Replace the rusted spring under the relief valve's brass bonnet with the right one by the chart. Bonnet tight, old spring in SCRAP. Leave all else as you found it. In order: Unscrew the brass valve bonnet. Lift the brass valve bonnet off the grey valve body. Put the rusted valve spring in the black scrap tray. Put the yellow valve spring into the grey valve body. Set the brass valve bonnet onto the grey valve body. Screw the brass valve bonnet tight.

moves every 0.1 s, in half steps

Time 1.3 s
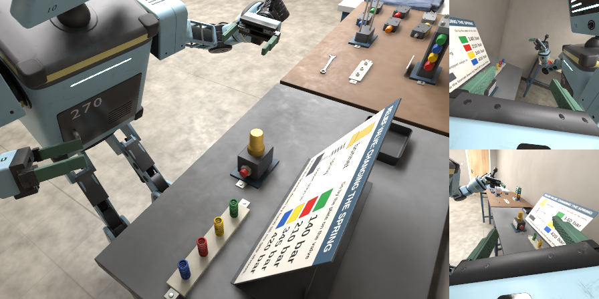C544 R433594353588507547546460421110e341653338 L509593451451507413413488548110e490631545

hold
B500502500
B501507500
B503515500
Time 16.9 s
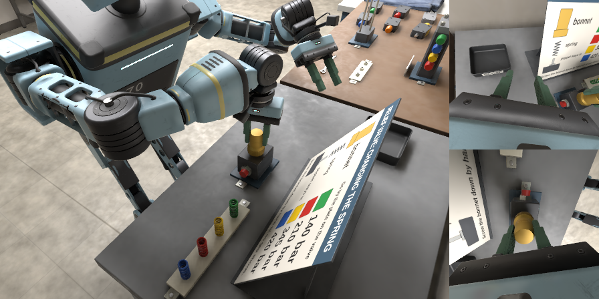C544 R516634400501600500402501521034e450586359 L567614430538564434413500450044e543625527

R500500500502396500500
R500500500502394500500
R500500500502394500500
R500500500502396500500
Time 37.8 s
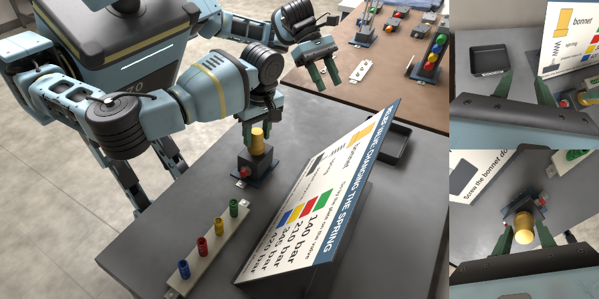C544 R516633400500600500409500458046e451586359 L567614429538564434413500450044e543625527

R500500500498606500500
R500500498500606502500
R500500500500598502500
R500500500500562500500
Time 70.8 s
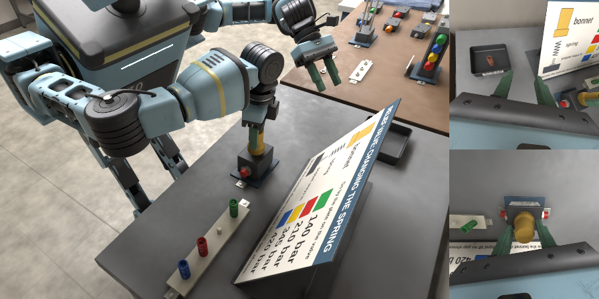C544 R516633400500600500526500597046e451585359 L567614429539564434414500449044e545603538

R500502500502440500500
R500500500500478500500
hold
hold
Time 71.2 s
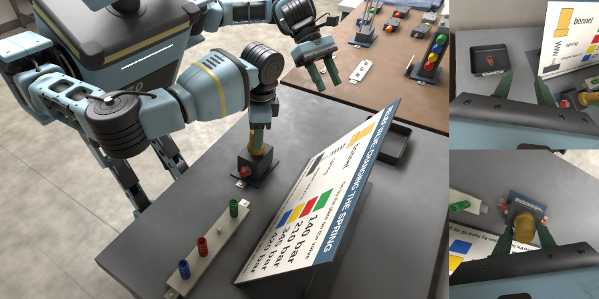C544 R516633400500600500499500600046e451586359 L567614429539564434414500449044e545603538

R500500500500500500460
R500500500500500500460
R500500500500500500464
hold
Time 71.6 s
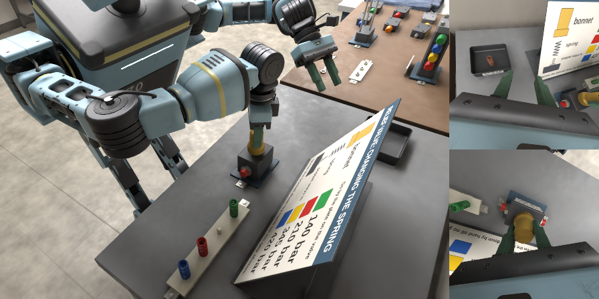C544 R516633400500600500499500600034e451586359 L567614429539564434414500449044e545603538

R500500500500508500500
R500500500500544500500
R500502500498582500500
R500502500498600500500
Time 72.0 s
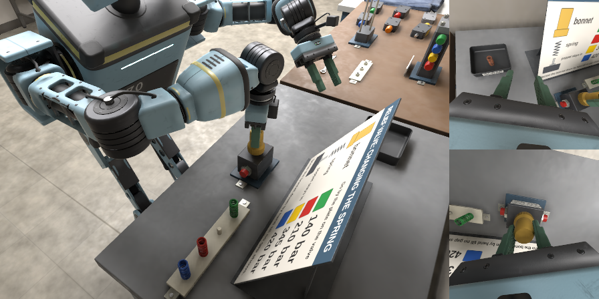C544 R516633400500600500530500595034e451585359 L567614429539564434414500449044e545603538

R500502500498602502500
R500502500498604502500e500486502
R500500500498604502500
R500500500498604502500
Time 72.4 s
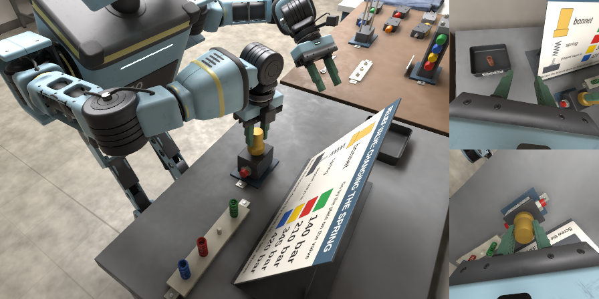C544 R516633400500600501583499556034e450584359 L567614429539564434414500449044e545603538

R500500500498604502500
R500500500497604504500
R500500500497604504500
R500500500499604504500
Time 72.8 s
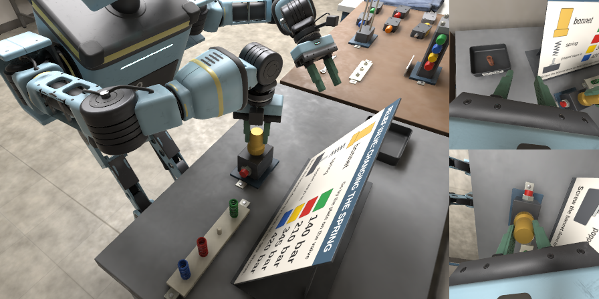C544 R516633400501600500596499472034e450583358 L567614429539564434414500449044e545603538

R500500500499604504500
R500500500499604504500
R500500500499604504500
R500500500501604504500
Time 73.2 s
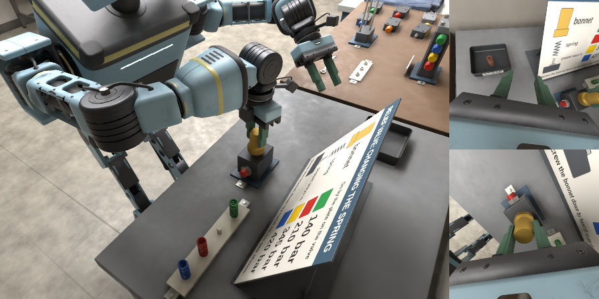C544 R516633400501600499549499413034e450581359 L567614429539564434414500449044e545603538

R500500500502604502500
R502500500502604502500
R502500498500604502500
R502500498500604502500
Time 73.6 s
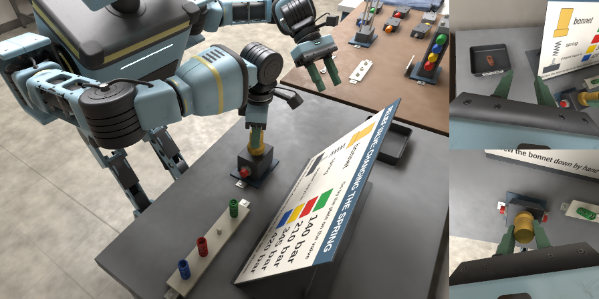C544 R516633400500600500474500403034e450580359 L567614429539564434414500449044e545603538

R502500498500604502500
R502500498500604500500e500486502
R502500498498604500500
R502500498498604502500
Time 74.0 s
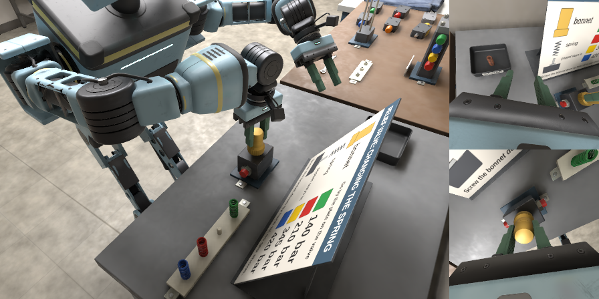C544 R516633400501600500414501449034e449577359 L567614429539564434414500449044e545603538

R500500498500604502500
R500500498498604502500
R500500498498598502500
R500500498500562502500
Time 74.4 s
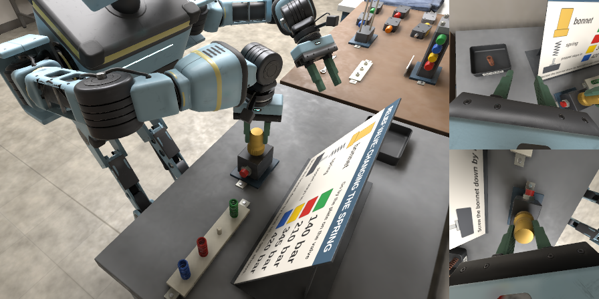C544 R516633400501600500402501522034e449575360 L567614429539564434414500449044e545603538

R500500498500522502500
hold
hold
R500500498500500502512
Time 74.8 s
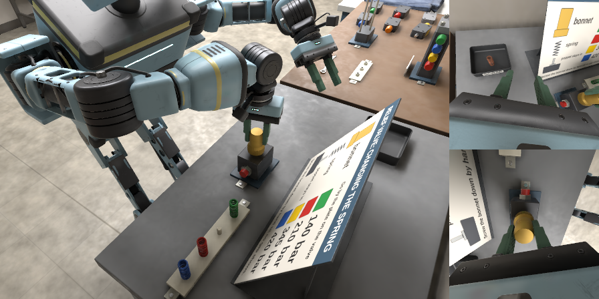C544 R516633400501600500405501532034e449575360 L567614429539564434414500449044e545603538

hold
hold
hold
R500500500500476500500
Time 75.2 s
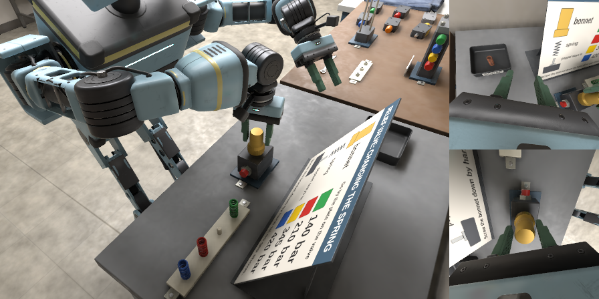C544 R516633400501600500405501532046e449575360 L567614429539564434414500449044e545603538

R500500500500434500500
R500500500502406500500
R500500500502398500500
R500502500500396500500
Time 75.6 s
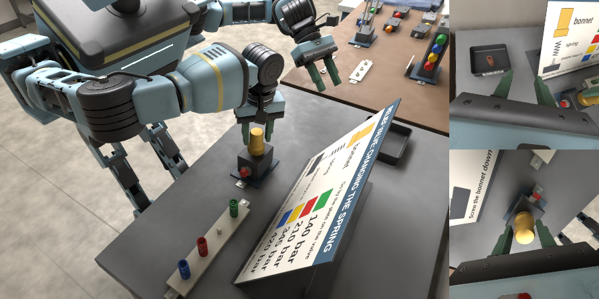C544 R516633400500600500404500472046e450577359 L567614429539564434414500449044e545603538

R500500500500396498500e502502500
R500500500500396498500
R498500500500396498500
R500500500502396500500
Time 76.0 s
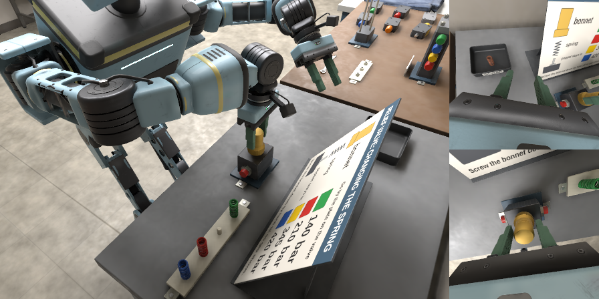C544 R516633400500600500451500413046e450579359 L567614429539564434414500449044e545603538

R500500500502398500500
R500500500502396498500
R500500500500396498500
R500500500500396500500
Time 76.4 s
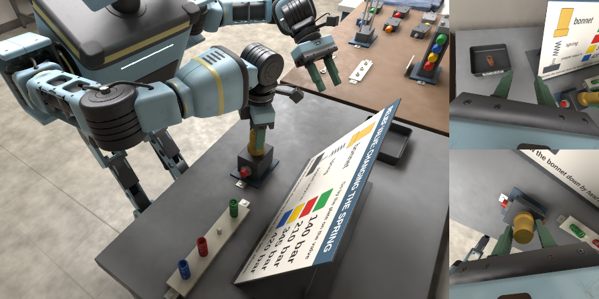C544 R516633400500600500526500403046e450581359 L567614429539564434414500449044e545603538

R500500502500396500500
R500502500502396500500
R500500500502396498500
R500500500502396498500
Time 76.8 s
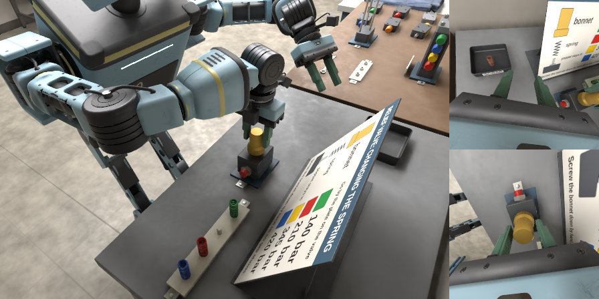C544 R516633400500600500586500449046e450583359 L567614429539564434414500449044e545603538

R500500500500398500500e498500500
R500500500500398500500
R500500500502396500500
R500502500502396500500
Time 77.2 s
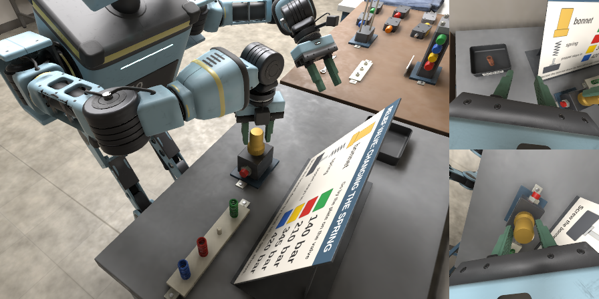C544 R516633400500600500599500514046e450584359 L567614429539564434414500449044e545603538

R500500500502396498500
R500498500502396498500
R500500500500396498500
R500502500500396500500
